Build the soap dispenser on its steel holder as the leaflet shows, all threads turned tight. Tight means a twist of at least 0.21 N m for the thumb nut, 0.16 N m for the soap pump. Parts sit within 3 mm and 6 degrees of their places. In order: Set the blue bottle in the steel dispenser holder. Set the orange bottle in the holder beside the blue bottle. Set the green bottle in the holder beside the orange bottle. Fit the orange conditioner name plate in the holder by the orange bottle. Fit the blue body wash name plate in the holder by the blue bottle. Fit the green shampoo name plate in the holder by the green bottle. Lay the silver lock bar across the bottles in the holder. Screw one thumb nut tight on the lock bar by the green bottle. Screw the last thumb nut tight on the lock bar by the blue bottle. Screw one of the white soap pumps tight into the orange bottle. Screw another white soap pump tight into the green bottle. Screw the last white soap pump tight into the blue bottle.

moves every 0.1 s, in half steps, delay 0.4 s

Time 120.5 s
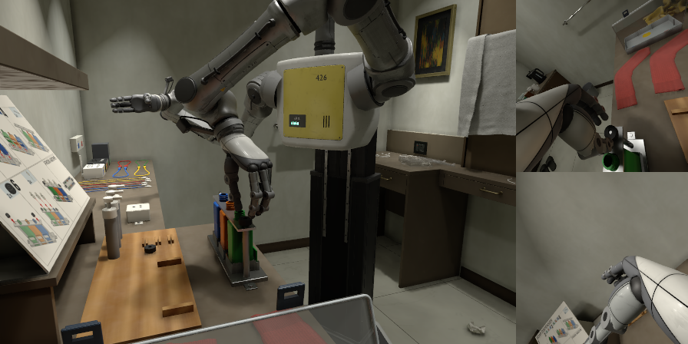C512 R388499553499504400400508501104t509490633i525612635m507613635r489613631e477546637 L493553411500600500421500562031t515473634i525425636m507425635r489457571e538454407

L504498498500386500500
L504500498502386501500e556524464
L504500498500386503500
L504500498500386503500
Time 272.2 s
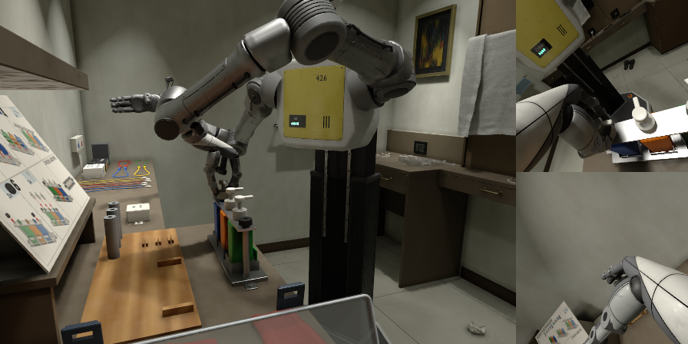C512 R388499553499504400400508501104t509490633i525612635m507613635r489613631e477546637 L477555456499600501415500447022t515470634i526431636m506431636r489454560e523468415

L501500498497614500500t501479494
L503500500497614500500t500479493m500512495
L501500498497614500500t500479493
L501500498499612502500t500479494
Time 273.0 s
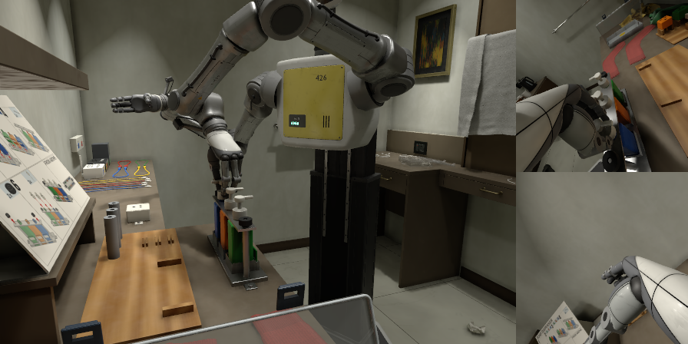C512 R388499553499504400400508501104t509490633i525612635m507613635r489613631e477546637 L477555456500600500451500587022t515470634i526432635m507432635r489454560e513453433

L501500498499612502500t500478494i498509498
L501500498499588502500t500478494m499511496e540476468
L503500500500544500500t500478493i498508497
Lt500480494i498508497m500510496
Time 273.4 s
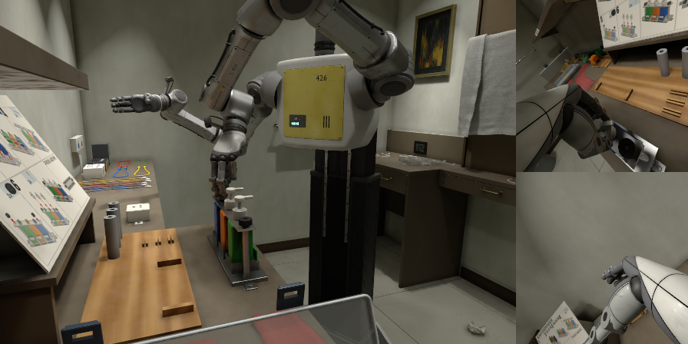C512 R389499553499504400400508501104t509490633i525612635m507613635r489613631e476546637 L477555456500600501538499593022t515471634i526433635m507432635r489454560e521442429

Lt500482495i499507498m500509497
Lt500481495
Lt500490498i499504499m500505498
Lt500500499i499500500m500501500
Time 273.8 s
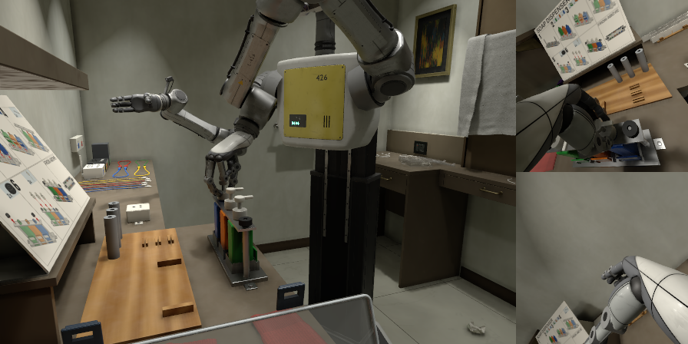C512 R389499552499504400400508501104t509490633i525612635m507613635r489613631e477546637 L477555456500600500578500562022t515470634i526432635m506432635r489454560e527439425

Lt500501500m500500499
Li500499500m500499500
Lt500499500m500499500
Lt500500499i500498500m500498500
Lt499504500i500494500m500494500r500500501
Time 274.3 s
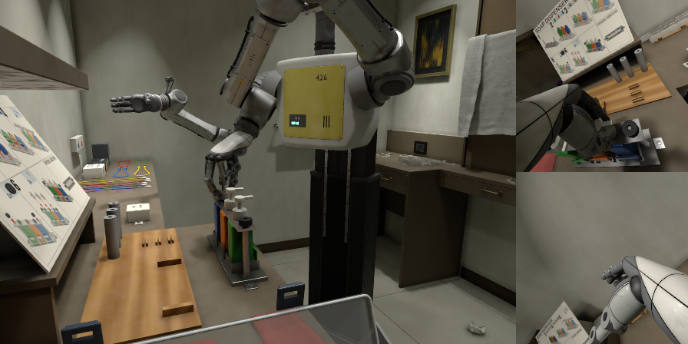C512 R388499553499504400400508501104t509490633i525612635m507613635r489613631e477546637 L477555456500600500578500563025t515472634i526431636m507431636r489454560e527439425

Lt499508500i500489500m500489500r500502505
Lt499508500r500503507
L503498500t499503500r500503507
Lm500499500r500501506
Lr500500504
L503486500t500499500
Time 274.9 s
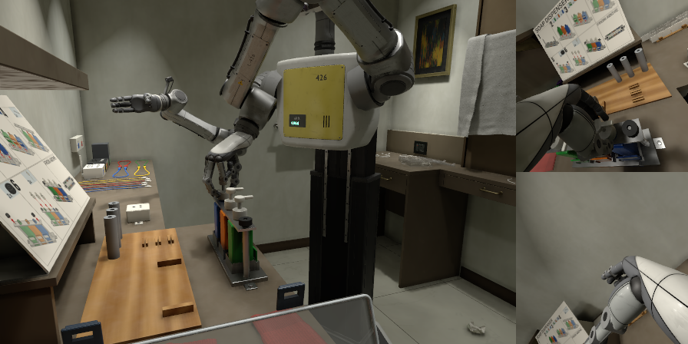C512 R388499552499504400400508501104t509490633i525612635m507613635r489613631e477546637 L477556456500600500577500563040t514478634i526422636m507422636r489455563e527439425

L503464500r500500501
L503446500r500500501
L503440500
L502452501500476500500
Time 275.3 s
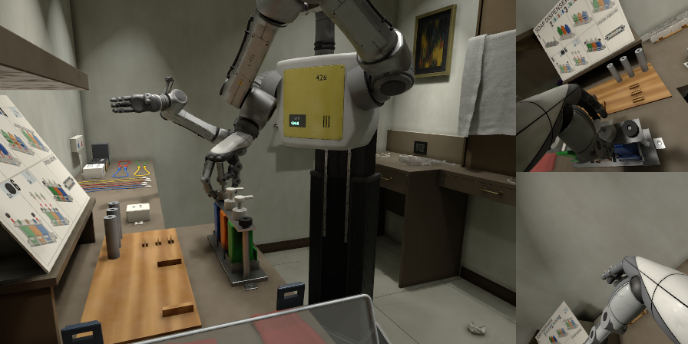C512 R388499553499504400400508501104t509490633i525612635m507613635r489613631e477546637 L477555456500600500577500563045t514480634i526419636m507419636r489457570e527439425

L500476500500434500500e471492541
L500494500500402500500e444514555
L502500501500388500500
L502500501500386500500
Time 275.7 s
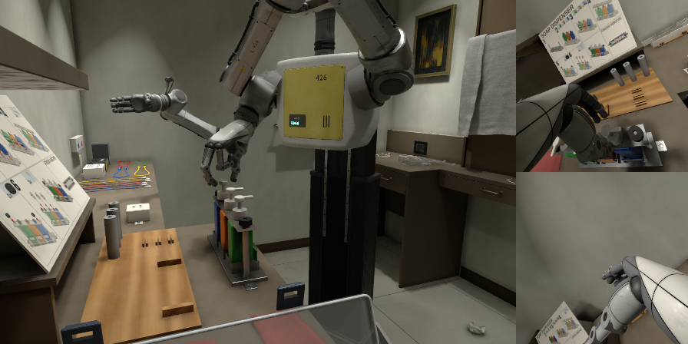C512 R389499553499504400400508501104t509490633i525612635m507613635r489613631e477546637 L477545456500600500577500564044t514480634i526419636m507419636r489457571e532430426

L506500499498386499500
L504500498498388499500e459544518
L503500500500388500500
L503502500500388500500
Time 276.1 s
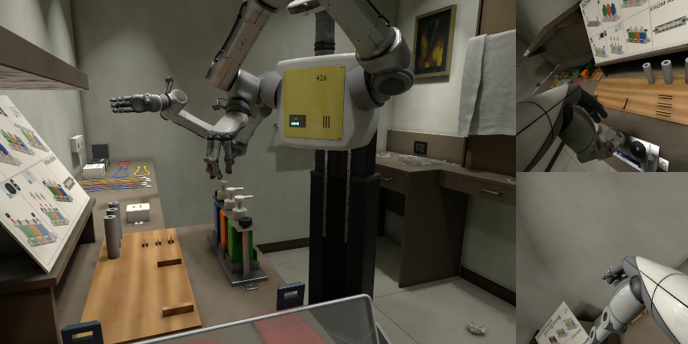C512 R388499553499504400400508501104t509490633i525612635m507613635r489613631e477546637 L477543456500600500518500598044t514479634i526419636m507419636r489457571e522435435

L503502500500388500500e484550484
L503500500500388500500
L503500500500388500500
L505512497500412500500
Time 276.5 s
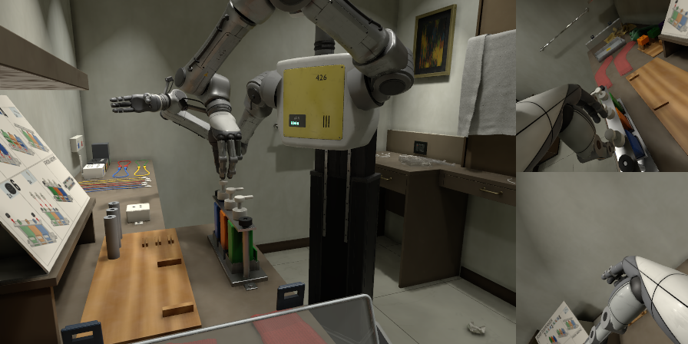C512 R388499552499504400400508501104t509490633i525612635m507613635r489613631e477545637 L477543456500600500450500587044t514479634i526419636m507419636r489457571e516441437

L504536495502456501500
L504550498502488501500e490534497
L503550500
L503538500
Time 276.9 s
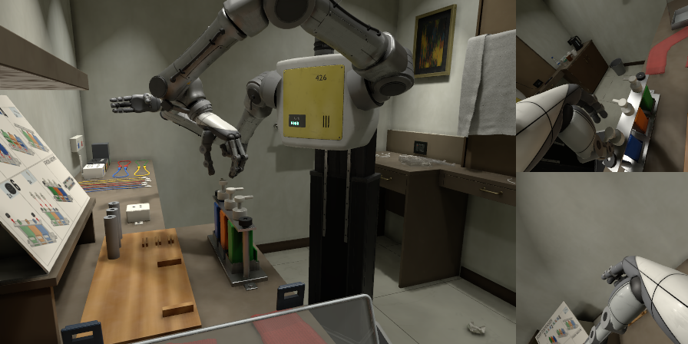C512 R388499553499504400400508501104t509490633i525612635m507613635r489613631e477545637 L477543456500600499401500516044t514479634i526419636m507419636r489457571e516452430

L503524500
L504512498
L506504499500500500500
hold
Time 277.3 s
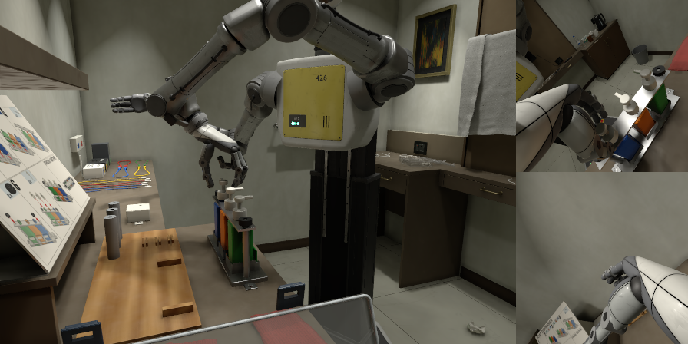C512 R388499553499504400400508501104t509490633i525612635m507613635r489613631e477546637 L477552456500600500400500505044t514479634i526419636m507419636r489457571e514457429

hold
hold
L502498501t500497501i500505500m500504500
Lt501493501i500508500m500508500
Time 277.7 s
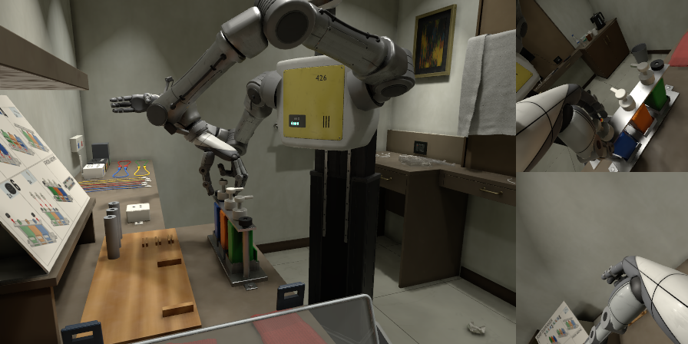C512 R388499553499504400400508501104t509490633i525612635m507613635r489613631e477546637 L477556456500600500400500505044t514479634i526419636m507419636r489457571e514459429

L503498503t502491500i500511500m500510500
Li500507500m500506500
Lt501494500i500505500m500505500
L503498500500508500500t500494499i499504499m500504499
L502498501500544500500t502481494i498510497m500510496r500499497
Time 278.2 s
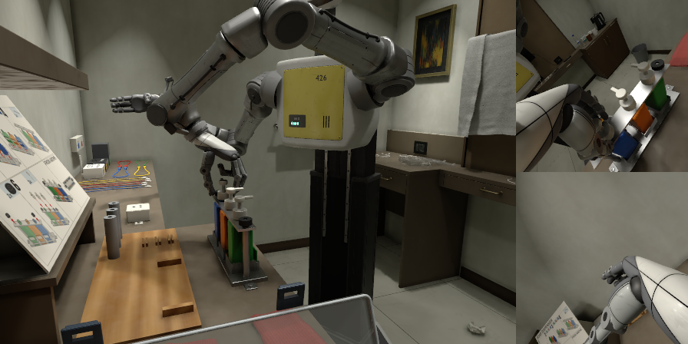C512 R388499553499504400400508501104t509490633i525612635m507613635r489613631e477546637 L477556456500600500400500505034t514475635i526425636m507425636r489457571e514459429

L502500501500584500500t503470488i498515494m499515493r500500497
L502498501500604500500t502476492i498512496m499512495r500500497
L502498501500608500500t502478493r500500497e492456540
L502498501499610502500t501479493r500500497
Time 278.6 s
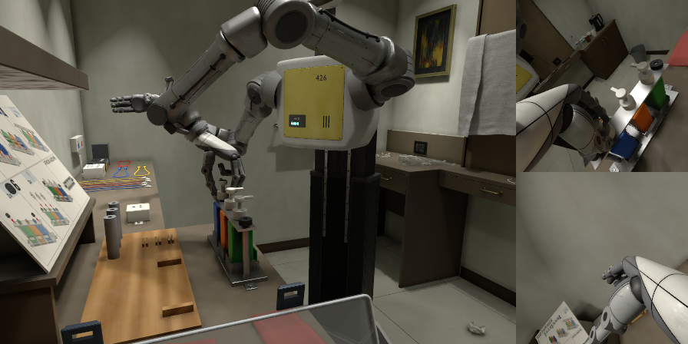C512 R388499552499504400400508501104t509490633i525612635m507613635r489613631e477546637 L477556456500600500400500510025t515471635i526431636m507429636r489457571e513459429

L503498503499612502500t501479494i499511497m500511496r500500497
L503498503500612500500t501480494i499510497r500499497
L503498500500610500500t501480494m501510496r500499497
L503498500500610500500t501481494r500499497e525454498
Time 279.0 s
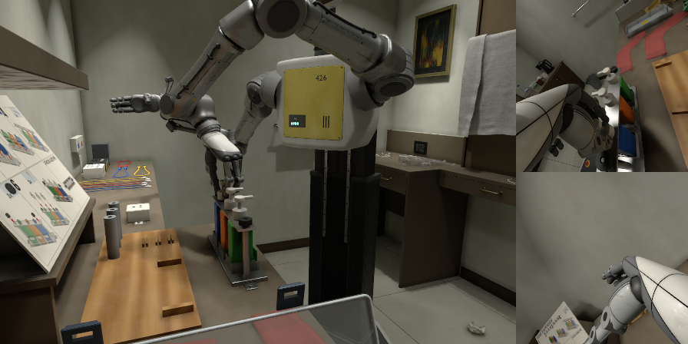C512 R388499553499504400400508501104t509490633i525612635m507613635r489613631e477546637 L477556456500600500432500573022t515469634i525431635m506430635r489456567e511453436

L504498501499610502500t500482494i499509497m500509496r500499497
L504498501499608502500t500482494
L503498500502608501500t500481495i499508498r500499499
L503498500502608501500t501479493i498509497m500510496r500499499e551474454
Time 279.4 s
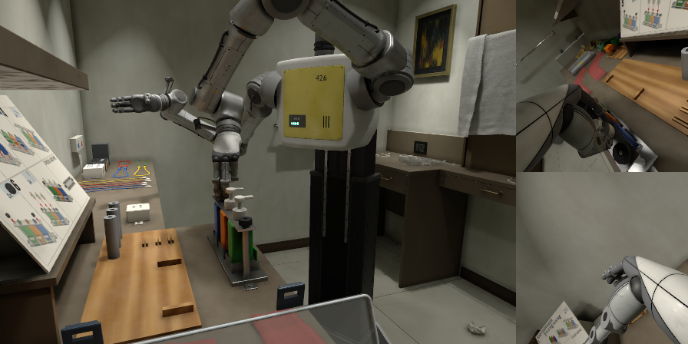C512 R388499553499504400400508501104t509490633i525612635m507613635r489613631e477546637 L477556456500600500505500600023t515470634i526432635m507430635r489455563e514443439

L504498498502608501500t501476493i498510497m500511496
L504498498500608500500t501476492m500510496e553480455
L504498498500602500500t501477493
L505498497502566501500t501478493
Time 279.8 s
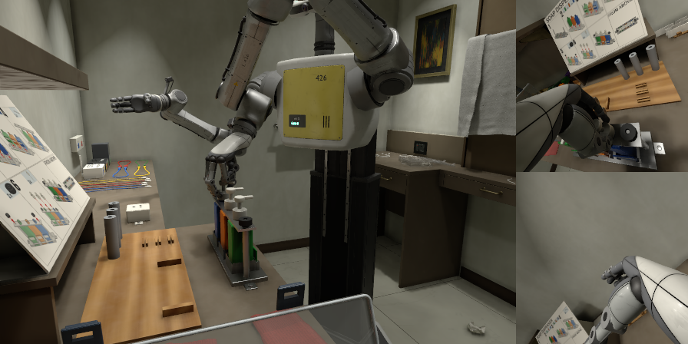C512 R388499553499504400400508501104t509490633i525612635m507613635r489613631e477546637 L477556457500600500574500567023t515470634i526432635m506430635r489454561e522436434

L504498495502526501500t500478493i498509497
Lt500479493m500510496
Lt500480494
Lt500485496i499507498m500507497
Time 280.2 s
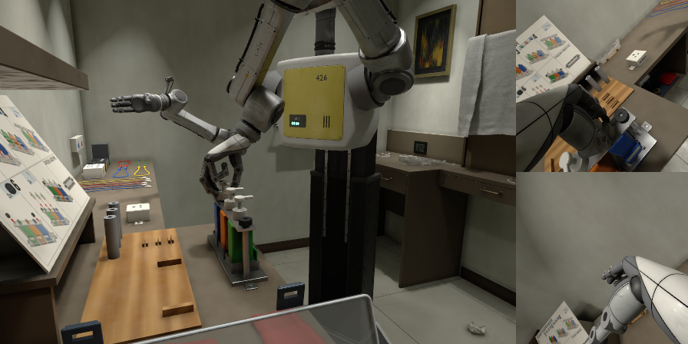C512 R388499552499504400400508501104t509490633i525612635m507613635r489613631e477546637 L477556457500600499600500496022t515470634i526432635m507430635r489454560e533431424

Lt500495499i500503499m500503499
Lt500501500i501500500m499500500
L501498498i500499500m500499500
Lt500501500
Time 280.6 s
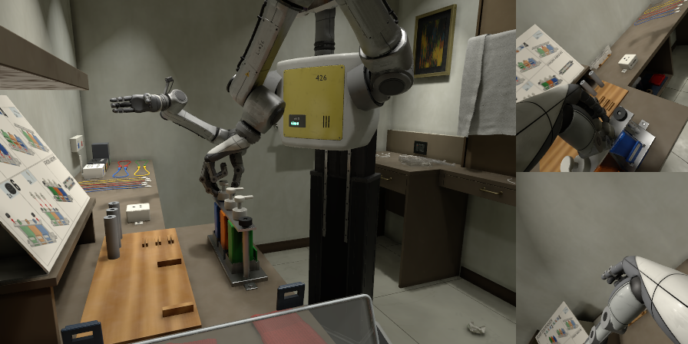C512 R388499553499504400400508501104t509490633i525612635m507613635r489613631e477546637 L477556457500600500600500494023t515470634i526431635m507429635r489454560e534431424

Lt500501500i499499500m500499500
Lt500503500i499497500m500497500
Lt499507500i499491500m500494500r500501503
Lt499508500i500490500m500493500r500501506
Lt499505500i500493500r500501507
Lr500501506
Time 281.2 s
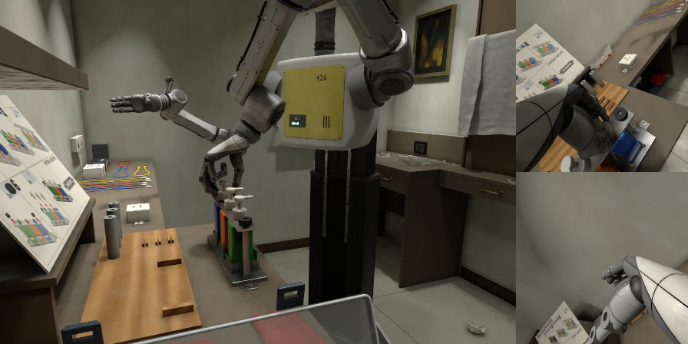C512 R388499552499504400400508501104t509490633i525612635m507613635r489613631e477546637 L477556457500600500600500495028t515472634i526429636m506427635r489454560e534431424

Lm500499500r500501505
L503494500r500501504
L503476500
L503454500
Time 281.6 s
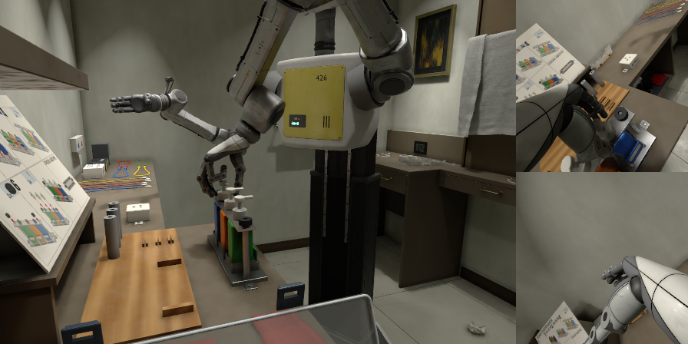C512 R388499553499504400400508501104t509490633i525612635m507613635r489613631e477546637 L477556457500600500600500495044t514479634i526419636m506420635r489455567e534431424

L504442501
L503444503500492500500
L502464501500456500500
L500486500500418500500
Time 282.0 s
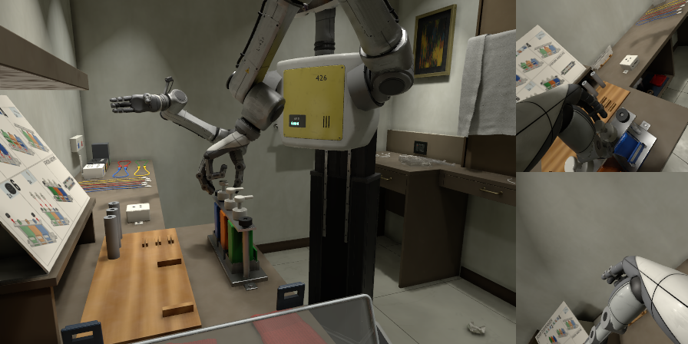C512 R388499552499504400400508501104t509490633i525612635m507613635r489613631e477546637 L477553456500600500600500495044t514480634i526419636m507420635r489456571e535429425

L501498498500398500500e451506550
L503500500500392500500
L504500501500390500500e441512565
L504500501498390499500
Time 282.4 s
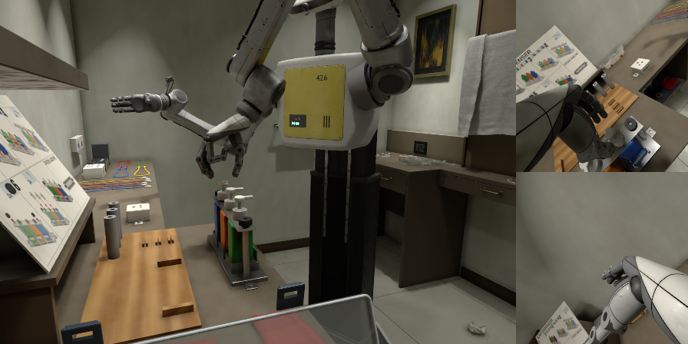C512 R389499553499504400400508501104t509490633i525612635m507613635r489613631e477546637 L477544457500600500599500515044t514480634i525419636m507420635r489456571e538419432

L503500500498392499500
L503502500498392499500
L503502500500392500500e458540522
L504500501500390500500
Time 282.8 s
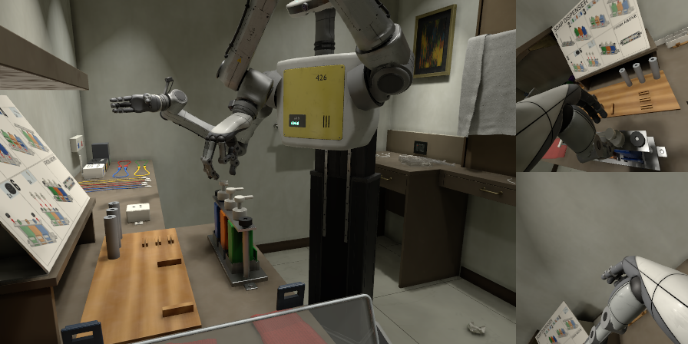C512 R388499553499504400400508501104t509490633i525612635m507613635r489613631e477545637 L477544456499600500553500585044t514480634i525419636m507419635r489456571e525422445

L503500503501390498500
L503500503501392498500e473564467
L503500500500392500500
L504502498500392500500
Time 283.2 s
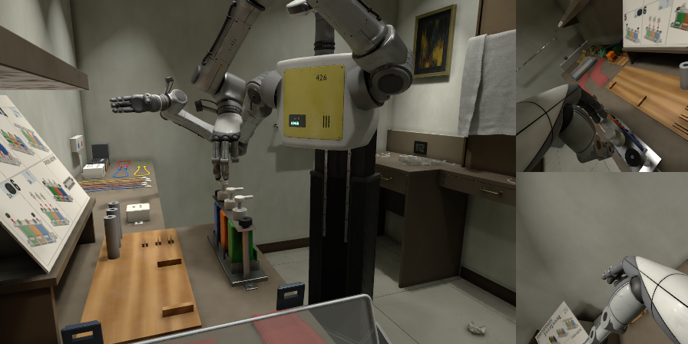C512 R388499552499504400400508501104t509490633i525612635m507613635r489613631e477546637 L477544456499600500478500598044t514480634i525419636m507419635r489456571e517429450

L503502500500392500500e497566441
L503500500503392500500
L504500498503390500500
L504500498500390500500
